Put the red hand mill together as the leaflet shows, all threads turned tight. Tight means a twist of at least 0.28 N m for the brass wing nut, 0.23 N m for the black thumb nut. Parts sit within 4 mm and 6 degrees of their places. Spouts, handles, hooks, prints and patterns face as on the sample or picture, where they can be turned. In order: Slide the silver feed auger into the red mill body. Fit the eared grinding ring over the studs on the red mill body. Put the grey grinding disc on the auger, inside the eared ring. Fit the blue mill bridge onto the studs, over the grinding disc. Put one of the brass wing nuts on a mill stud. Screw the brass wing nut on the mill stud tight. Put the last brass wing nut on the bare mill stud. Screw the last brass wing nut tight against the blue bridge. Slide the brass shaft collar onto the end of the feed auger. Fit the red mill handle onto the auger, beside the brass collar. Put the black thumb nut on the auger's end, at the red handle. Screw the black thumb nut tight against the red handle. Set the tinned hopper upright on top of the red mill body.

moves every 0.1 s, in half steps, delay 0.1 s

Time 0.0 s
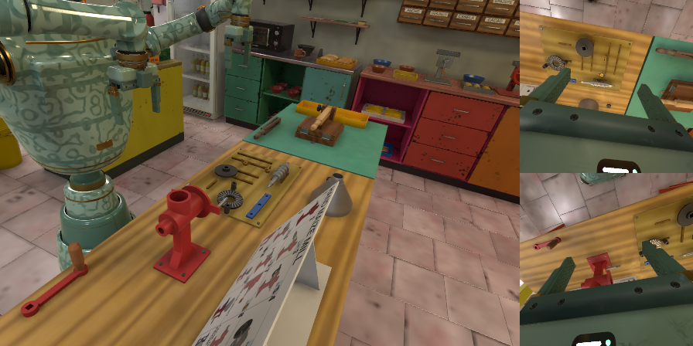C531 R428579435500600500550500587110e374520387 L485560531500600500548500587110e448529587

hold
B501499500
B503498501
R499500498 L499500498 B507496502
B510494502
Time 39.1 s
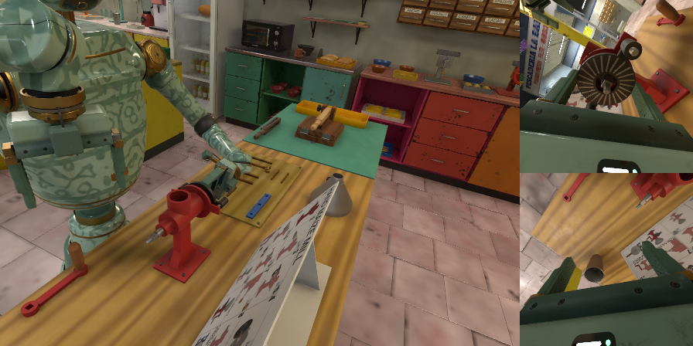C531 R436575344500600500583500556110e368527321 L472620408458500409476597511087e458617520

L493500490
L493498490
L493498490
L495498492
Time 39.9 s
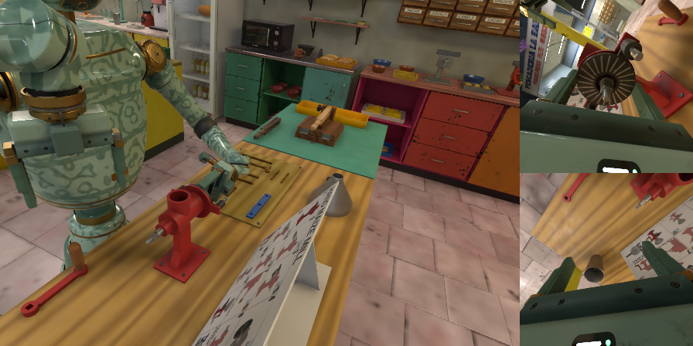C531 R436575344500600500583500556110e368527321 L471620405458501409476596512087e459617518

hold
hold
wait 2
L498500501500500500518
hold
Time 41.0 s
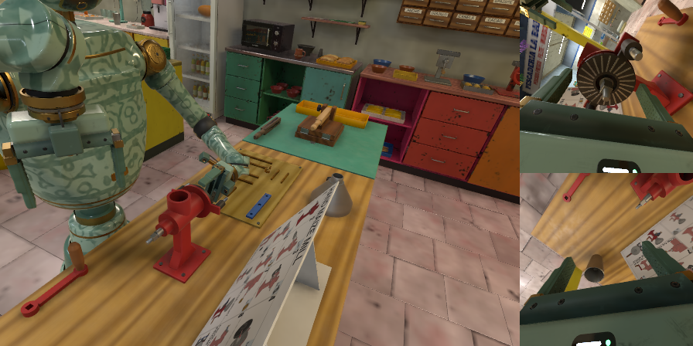C531 R436575344500600500583500556110e368527321 L471620405458500409476596511105e458617518

L511498524
L520498542
L525500557
L525502565502500499500
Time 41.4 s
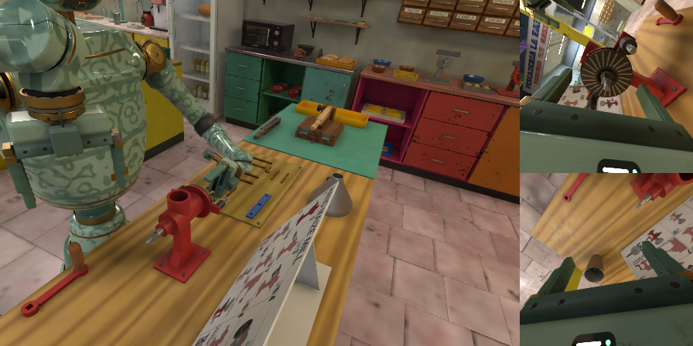C531 R436575344500600500583500556110e368527321 L475620414458501409476596512105e458616524

L525502567508500497460
L518508565516500495460
L510514563522500490461
L503516563530500488500
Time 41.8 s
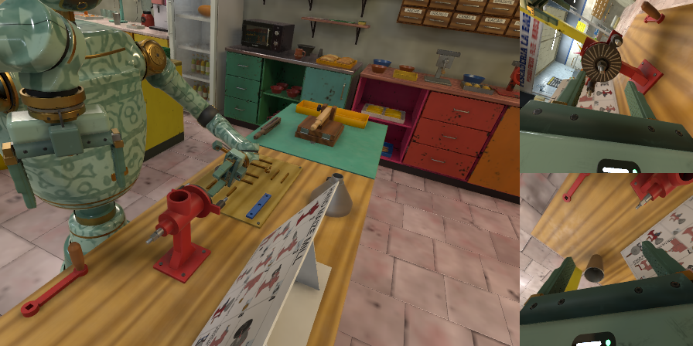C531 R436575344500600500583500556110e368527321 L479622428459513410481596522051e459609536

L500518562532500487500
L500518559532500487500
L500518562533500485500
L501518564533500485500
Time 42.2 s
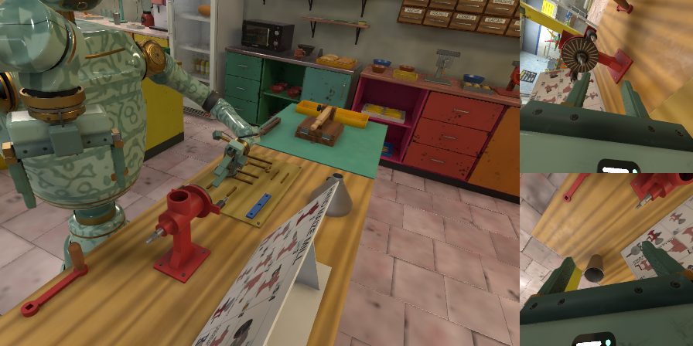C531 R436575344500600500583500556110e368527321 L479626442462539416490589545051e461597549

L503518563535500487500
L503518563535500487500
L501516564533500485500
L501516564533500485500
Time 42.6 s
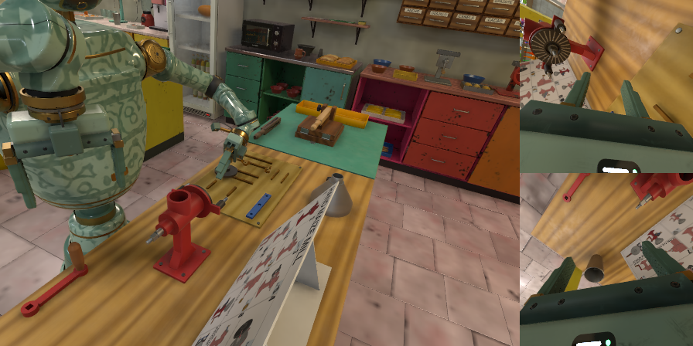C531 R436575344500600500583500556110e368527321 L480630456468563429499575567051e461585557

L502516565533500485500
L505516566533500485500
L503516567533500485500
L502514565533500485500
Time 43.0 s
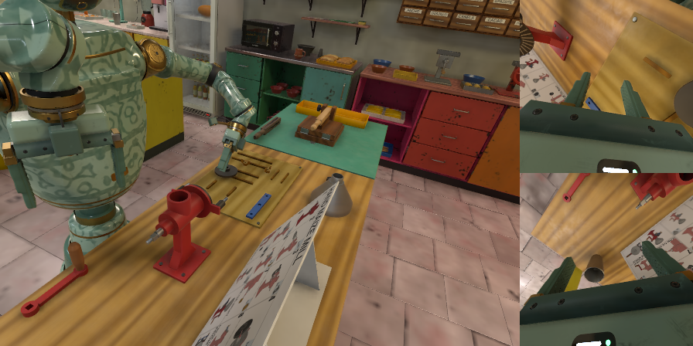C531 R436575344500600500583500556110e368527321 L480634471477582447505555583051e459575562

L503514567533498485500
L503514567533498485500
L503514567535498487500
L503512567535498487500
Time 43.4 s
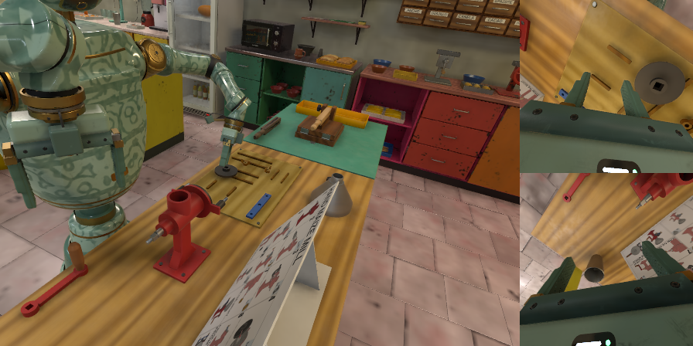C531 R436575344500600500583500556110e368527321 L481637486487594470509531595051e457569566

L503510567533500485500
L504510564532500487500
L503510560530500488500
L503506546522500490500
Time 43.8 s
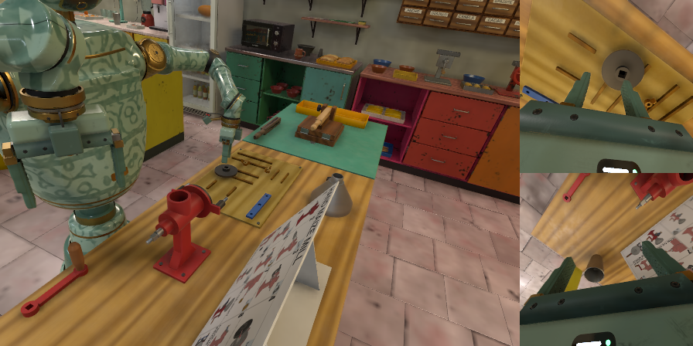C531 R436575344500600500583500556110e368527321 L482639500497600494510507599051e455565567

L502504529515498493500
L500502514
L498500504502500499500
hold
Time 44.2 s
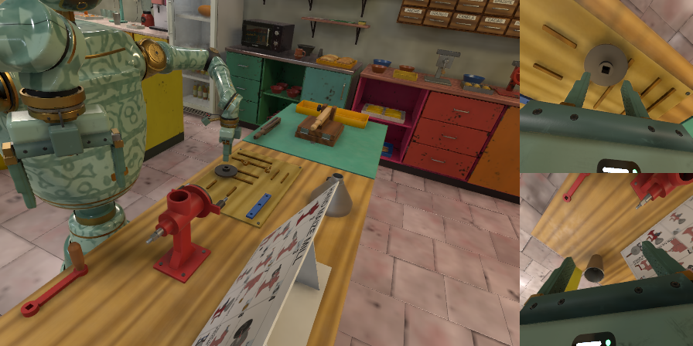C531 R436575344500600500583500556110e368527321 L482639504501600500510500600051e455564568

hold
L500506500500502500500
L497516499
L497528499500504500500
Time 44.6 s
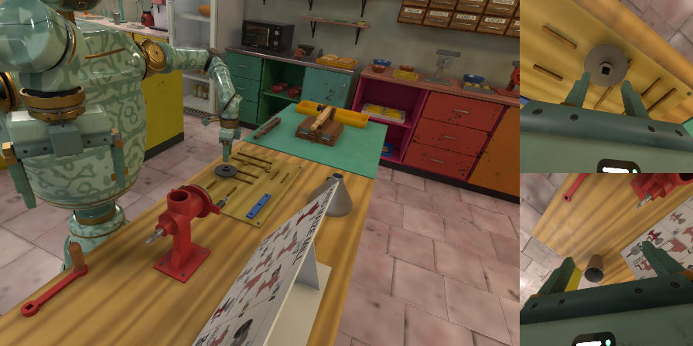C531 R436575344500600500583500556110e368527321 L482641504500600500511500599051e455565568

L499534498500506500500
L499536498
L497532499501502502500
L498526501
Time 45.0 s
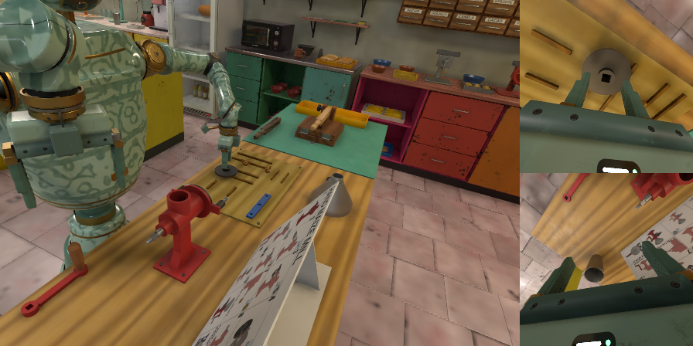C531 R436575344500600500583500556110e368527321 L482649504500600500514500599051e456569566

L500522500
L499518498
L500510500
L498504501
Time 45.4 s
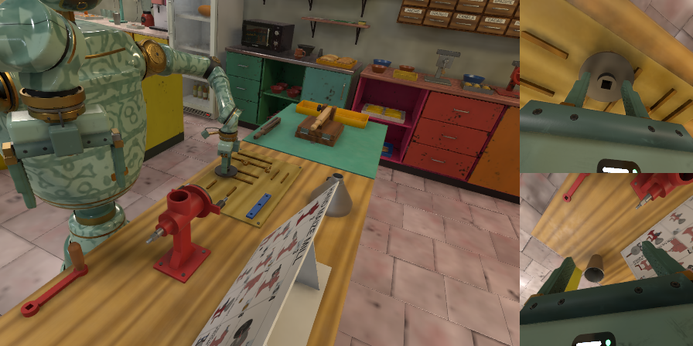C531 R436575344500600500583500556110e368527321 L482653504499600501514499599051e456572566

hold
hold
L500498500499500498460
L500500500499500498460
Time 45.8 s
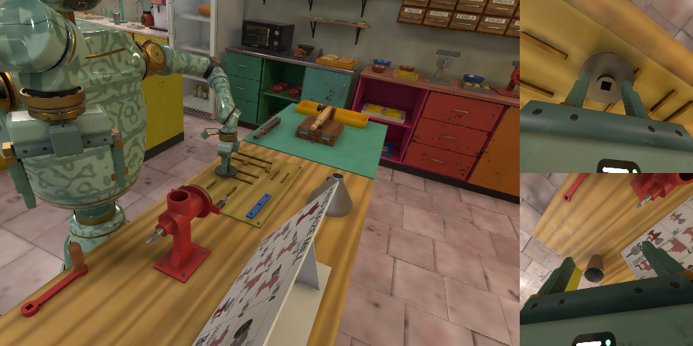C531 R436575344500600500583500556110e368527321 L482653504500600500514500599046e456572566

L500500500500500500460
L500500500500500500490
L500500500500500500490
L500500500500500500490
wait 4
L500492500
L499482498497502502500
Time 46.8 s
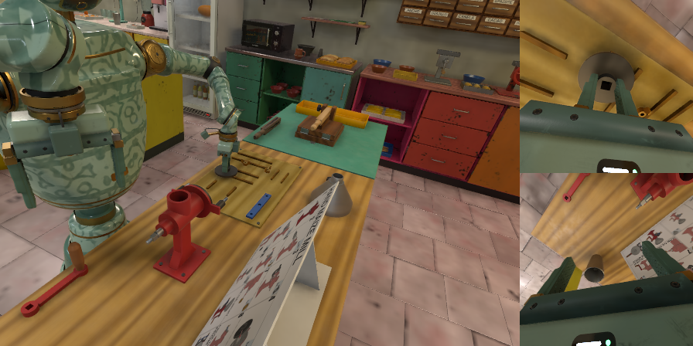C531 R436575344500600500583500556110e368527321 L482653504500600500514500599029e456571566

L500462493491502504500
L498448482483504506500
L497450466474506512500
L495460448469508515500
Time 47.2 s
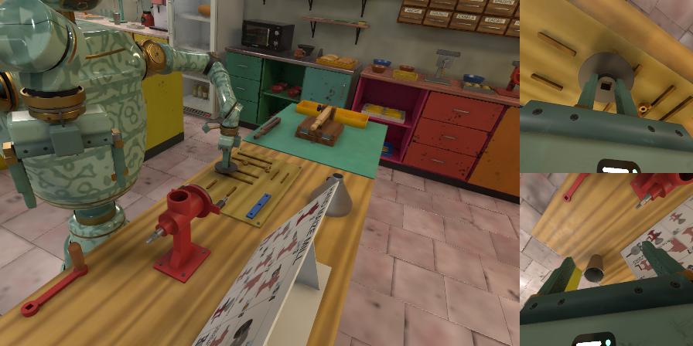C531 R436575344500600500583500556110e368527321 L482645501496599491516510598029e455566568

L498470435467508515500
L499478429465506513500
L498480427465506513500
L496480428465506513500
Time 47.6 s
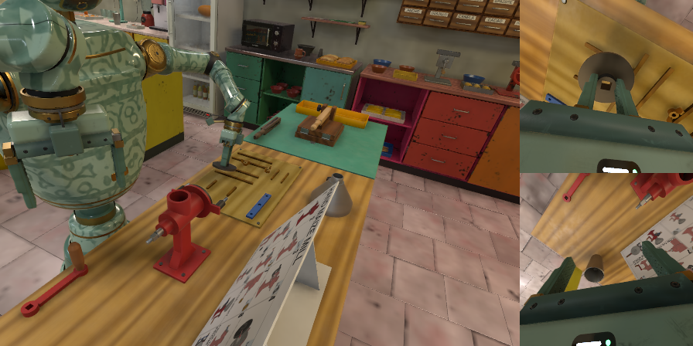C531 R436575344500600500583500556110e368527321 L481640488485594469519533593029e456568566

L497480430464506511500
L497480430464506511500
L496478428464506511500
L496478428464504511500
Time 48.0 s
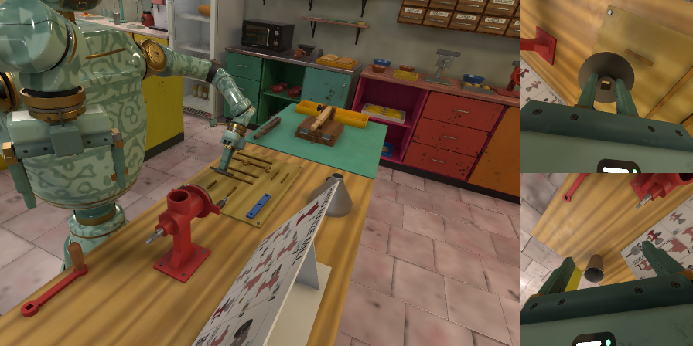C531 R436575344500600500583500556110e368527321 L481636472475581447519558579029e459575562

L497478430464504511500
L499476432463504510500
L500476431463504510500
L499476432463504510500
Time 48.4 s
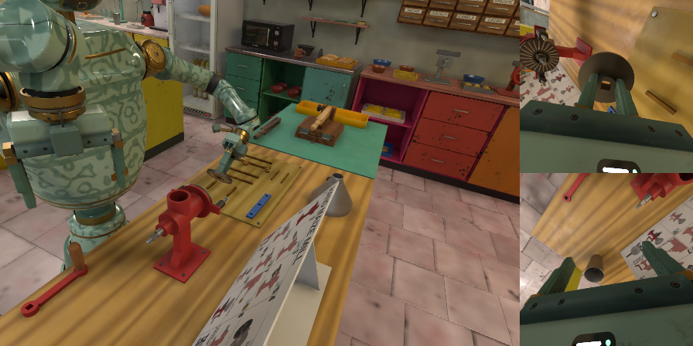C531 R436575344500600500583500556110e368527321 L480631457466561428516579560029e461586556

L499476432463504510500
L500474433463502510500
L500474433463502510500
L498476435465502508500
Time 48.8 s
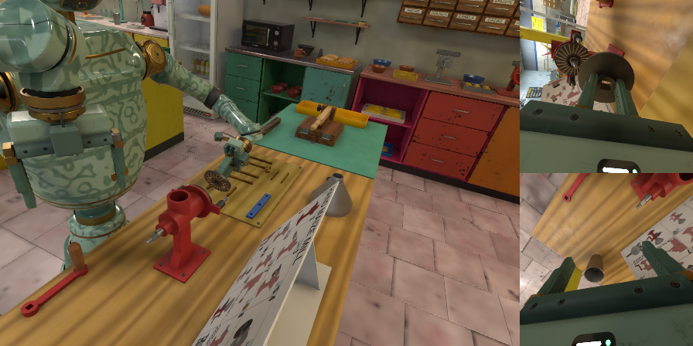C531 R436575344500600500583500556110e368527321 L481626439460533415510594532029e461601544

L496478438468500509500
L492480441469500508500
L487486447476500506500
L485490455482500505500
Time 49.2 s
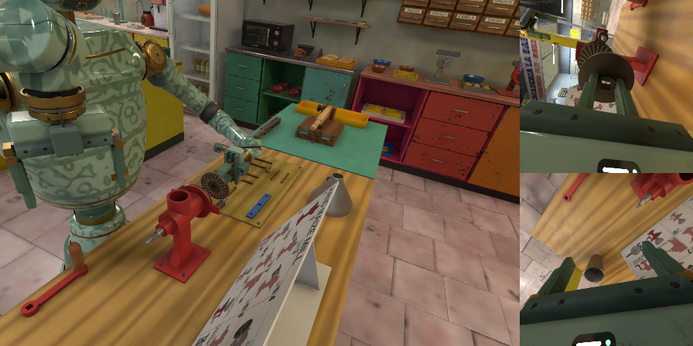C531 R436575344500600500583500556110e368527321 L479622425457509410504600508029e459611532

L487494468487500502500
L490496480491500501500
L495496492
hold
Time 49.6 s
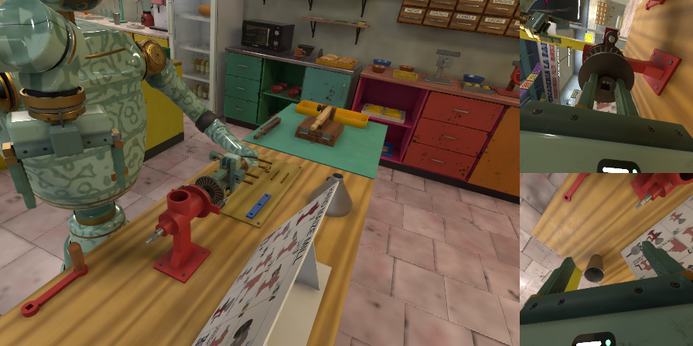C531 R436575344500600500583500556110e368527321 L477621419457501410502600500029e458615527

L498498501
hold
L498498501498500501500
hold
L497496499
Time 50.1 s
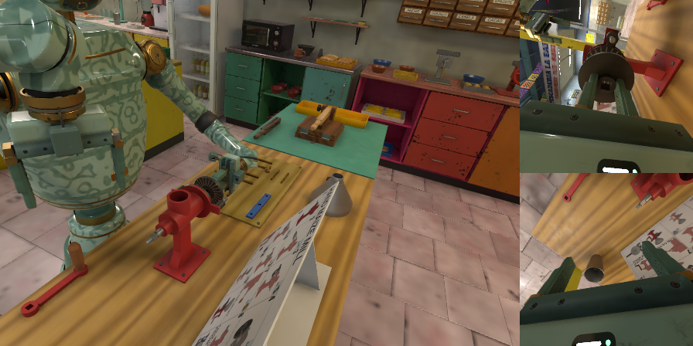C531 R436575344500600500583500556110e368527321 L477621419457500410502600499029e458615527

L495494496500498500500
L495494492
L493496490
L493496490
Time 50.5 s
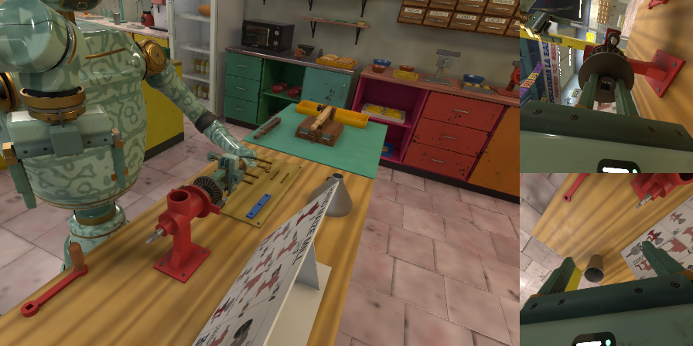C531 R436575344500600500583500556110e368527321 L476620418458501409502600500029e458615526

L493496490
L495498492e503498498
L495498492
L493498490
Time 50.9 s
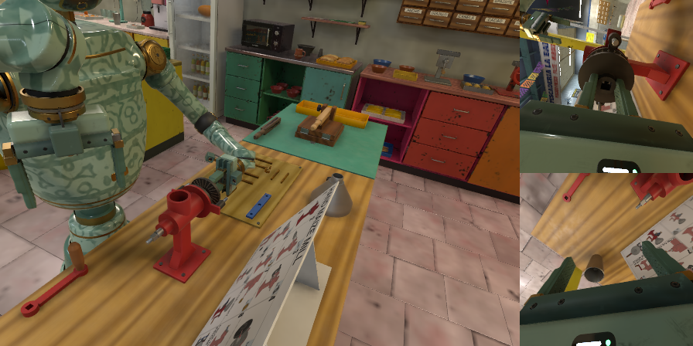C531 R436575344500600500583500556110e368527321 L475620415458501409502600500029e458615525

L495496489
L495498489
L495498492
L495498492
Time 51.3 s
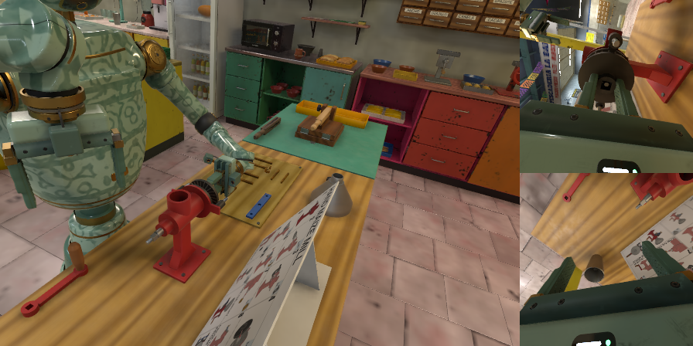C531 R436575344500600500583500556110e368527321 L474620413458501409502600500029e458616524

L493498490
L493498490
L493496490
L493496490
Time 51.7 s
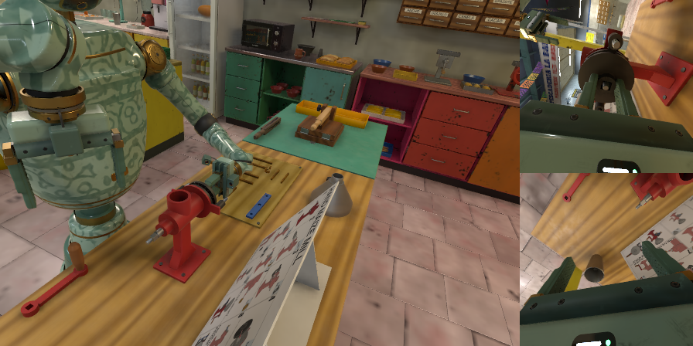C531 R436575344500600500583500556110e368527321 L473621411458501409502600500029e458616523

L495498492
L495498492
L493498490
L495498492
